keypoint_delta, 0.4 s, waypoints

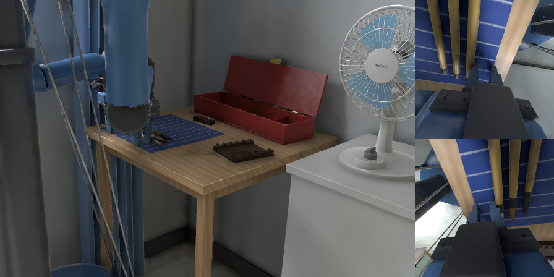R -184 453 1301, 0 100 0, 74 0 67, 26. L -289 453 1416, 0 100 0, -74 0 -67, 26. Base. Camera 1226, 1 32 95, 100 -3 0

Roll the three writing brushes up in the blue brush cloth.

R500503501509500507494499493 L500503501507499507492500494 B500500500
